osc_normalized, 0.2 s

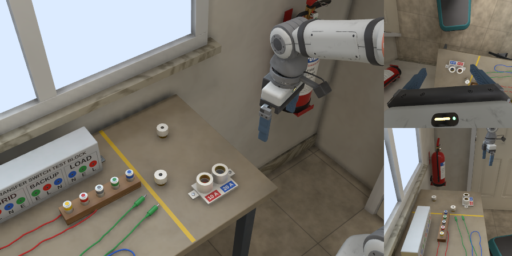R 412 -123 305, 0 0 -100, 0 100 0, 110. Camera 93 595 1047, 44 -55 -71, -78 -62 0

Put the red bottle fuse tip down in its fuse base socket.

[0.000, 0.000, 0.000, 0.000, 0.000, 0.000, -0.27]
